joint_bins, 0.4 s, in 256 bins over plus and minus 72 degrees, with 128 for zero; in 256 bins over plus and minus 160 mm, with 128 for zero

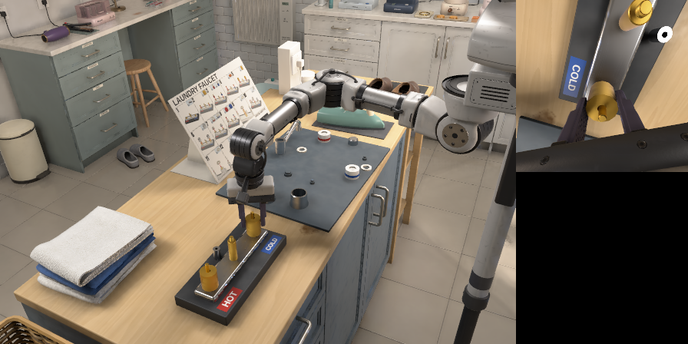R joints 10 94 -91 99 -86 89 -35, 643 332 90, 0 0 -100, 83 56 0, 38. Torso joints 673. Base. Camera 106 1108 838, 46 -70 -54, -85 -52 -5

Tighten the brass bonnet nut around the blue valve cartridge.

128 130 126 128 130 125 210 66 128 128 128 128
